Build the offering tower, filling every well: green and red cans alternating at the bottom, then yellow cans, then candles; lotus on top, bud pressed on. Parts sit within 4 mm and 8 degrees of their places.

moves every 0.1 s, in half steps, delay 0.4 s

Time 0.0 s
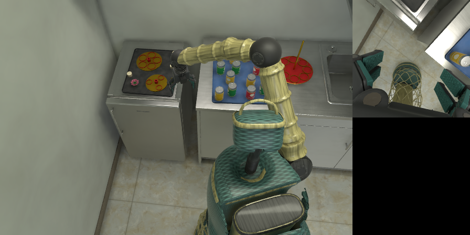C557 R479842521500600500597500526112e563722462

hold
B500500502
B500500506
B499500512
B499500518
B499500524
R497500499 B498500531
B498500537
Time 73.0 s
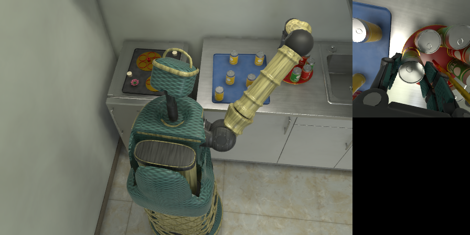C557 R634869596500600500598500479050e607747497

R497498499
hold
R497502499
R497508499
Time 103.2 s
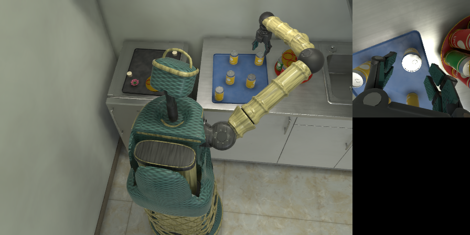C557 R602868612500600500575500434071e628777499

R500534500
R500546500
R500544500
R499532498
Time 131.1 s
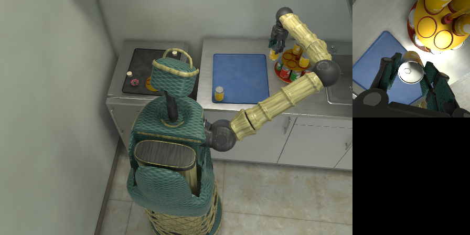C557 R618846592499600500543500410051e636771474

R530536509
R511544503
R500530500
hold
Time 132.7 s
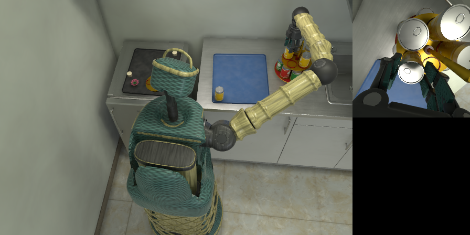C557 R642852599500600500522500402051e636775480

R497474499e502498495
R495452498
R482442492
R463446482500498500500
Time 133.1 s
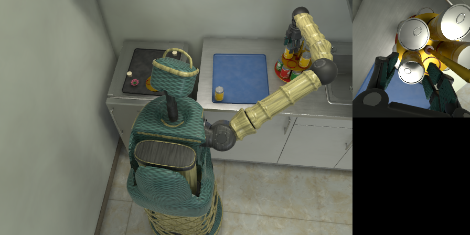C557 R642852599500600500522500402063e636775480

R438464470500494500500
R419486460500488500500e507490462
R409506454500480500500e512500464
R408518453498472501500e512504468
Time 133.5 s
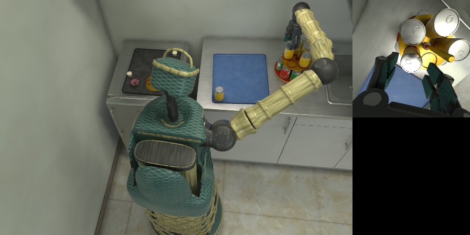C557 R641844598500600500522500403063e636773479

R406524454498470501500e511504474
R404526455499470503508e509506479
R406528454499470503500e506506483
R406528454498470501500e505504488
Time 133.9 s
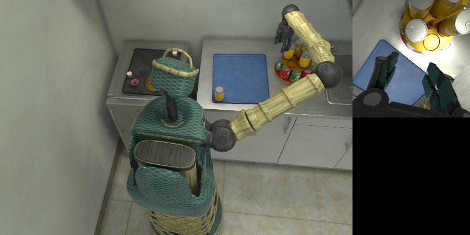C557 R623841589501600501533500406063e637770471

R406526454498468501500e503502494
R406526454498468501500e501500497
R406528454499470503500e499500503
R404528455499470503500e498498505
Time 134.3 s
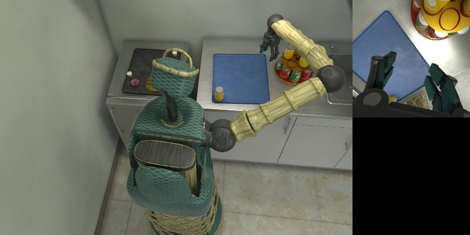C557 R605846581500600500551500414071e638771466

R406528454499470503500e493494513
R406528454498470501500e492494518
R406526454500470500500e488492525
R406528454501470502500e485488527
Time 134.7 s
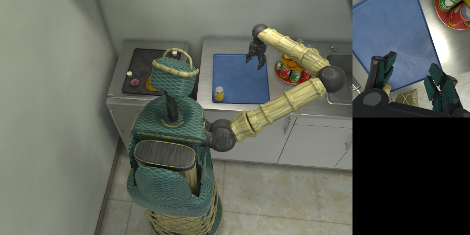C557 R583853569500600500571500430071e639770465

R406528454499470503500e482486533
R406528454499470503500e476488543
R407528455498476501500e471482548
R410526456498482501500e466478551
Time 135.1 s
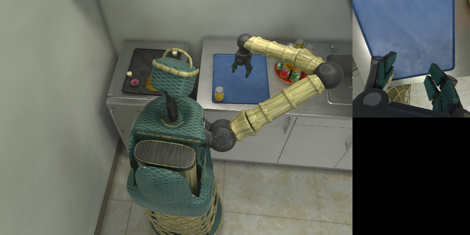C557 R563859559501600501585499448071e636768469

R422522463499488503500e468480545
R441516471e474484535
R468510483e487494521
R488504495e498502508
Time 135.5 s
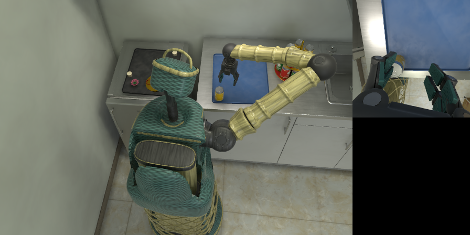C557 R543865550501600500594499465071e631764478

hold
hold
hold
R498516501
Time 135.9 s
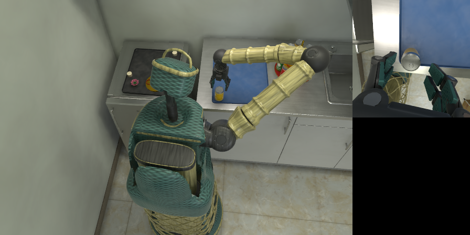C557 R533868544501600500595499469071e625760486

R501534502
R501546502e497516524
R498546501e497518524
R499534498e498512517
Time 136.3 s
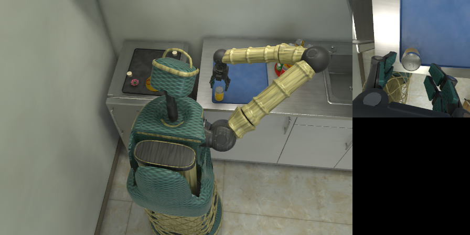C557 R532868544500600500595500469071e625761486

R499518498502500499460e499506510
R500508500502500499460
R498506501500500500460
R498502501500500500460
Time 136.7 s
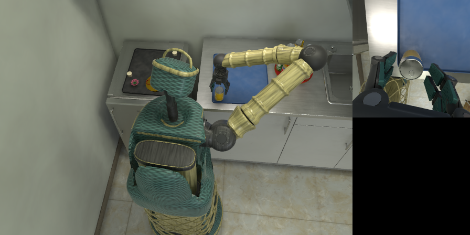C557 R532878545500600499595500469071e625763491

R498504501500500500490
R500504500500500500490
R500504500500500500490
hold
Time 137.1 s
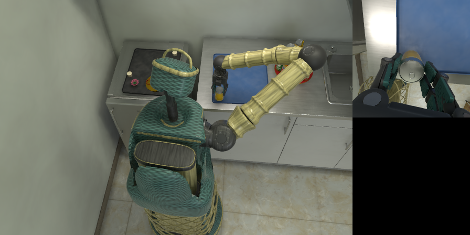C557 R533879545500600500595500469050e625764492

hold
R500480500
R504458503
R520446507500496500500e522498456
R543446515500492500500
R573454524498484501500
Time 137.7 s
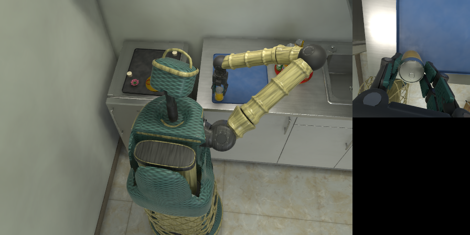C557 R533879544500600500595500469050e624764492

R593464531500476500500e549536432
R599470535500470500500e549544436
R602470535502468499500e541542441
R601470534501468497500e533538448
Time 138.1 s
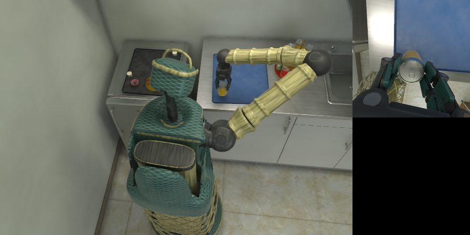C557 R539868547500600500596500473050e628764483

R601470534501468497500e528536455
R600470536499468498500e524532464
R600470536499468498500e519528469
R600470536501468497500e515524473
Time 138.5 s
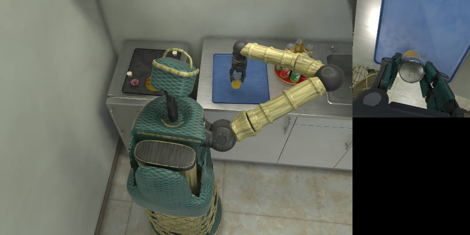C557 R561861554499600500600501495050e639772469

R600468536502468499500e513520477
R602468535502468499500e509518484
R602468535501468497500e506514490
R600468536501468497500e504510495
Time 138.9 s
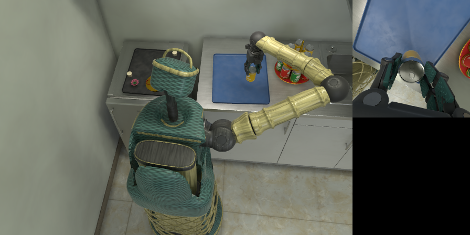C557 R583855561499600500598501519050e644780460

R600468536501468497500e503506501
R599470535501470497500e501504506
R599470535501470497500
R600468536501470497500
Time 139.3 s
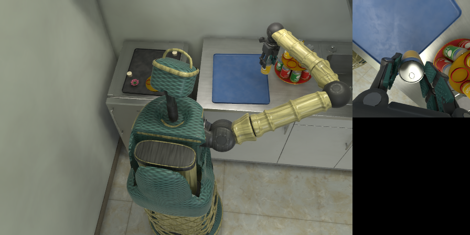C557 R605849569499600500591501542050e647785456

R597470536501474497500
R583482530501482497500
R563496523501490497500e499506519
R537518514
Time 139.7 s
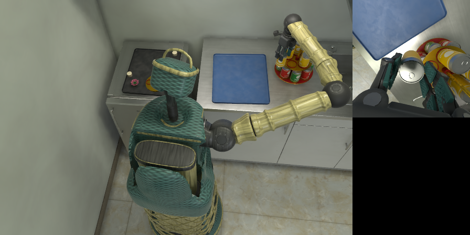C557 R625843575499600500581501559050e647786457

R516534507
R502524504
hold
R496496500
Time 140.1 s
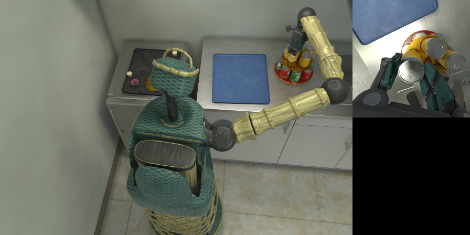C557 R644840582500600500571500570050e646785461

hold
R498500501
R500510500
R499522498
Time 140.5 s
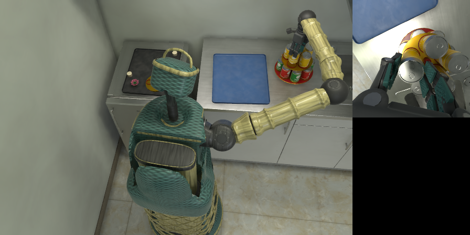C557 R645844582500600500571500570050e647787462

R497526499
R497526499
R499520498
R499514498
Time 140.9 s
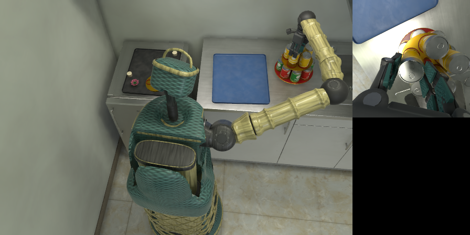C557 R645846582500600500571500570050e647787462

hold
R497500499500500500510
R498500501500500500507
hold
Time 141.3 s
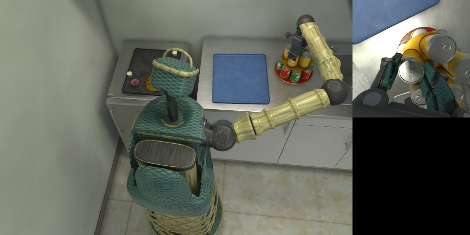C557 R645852582500600500571500570050e647789462

hold
R497494499
R497472499
R496446500e496488500
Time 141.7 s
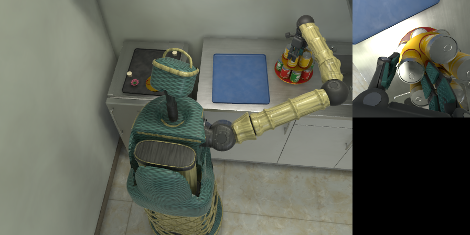C557 R645852582500600500571499570058e647789462

R487430501e493482504
R473430501e490476503
R449442503e489474506
R424464503
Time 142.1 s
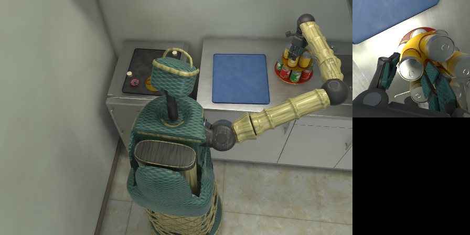C557 R645849582500600500571500570057e647788461

R406490504
R395508505
R392520507e488488525
R391526505e490494528
